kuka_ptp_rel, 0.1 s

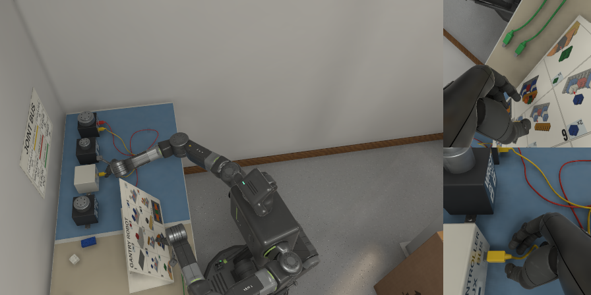R joints 68 66 -68 71 -138 81 -36, 528 -647 36, 55 -15 -82, -52 -83 -20, 20, tips 15 29 124, 24 64 125, 6 64 125, -10 40 65, -21 39 59. L joints 105 10 -92 102 -81 64 67, 403 -132 152, 57 -55 -61, 70 -6 71, 18, tips 15 -24 124, 16 -70 125, 7 -43 74, -10 -40 66, -22 -39 59. Torso joints 277. Base. Camera 489 536 1652, -28 -54 -79, -90 42 3

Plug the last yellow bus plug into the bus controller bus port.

R: GRIP(19.2)
R: SET_thumb({thumb_x 0.3, thumb_y 1.9, thumb_z 0.0})
R: SET_index({index_x -0.3, index_y -2.5, index_z 0.0})
R: SET_middle({middle_x 0.0, middle_y -2.5, middle_z 0.0})
L: GRIP(17.8)
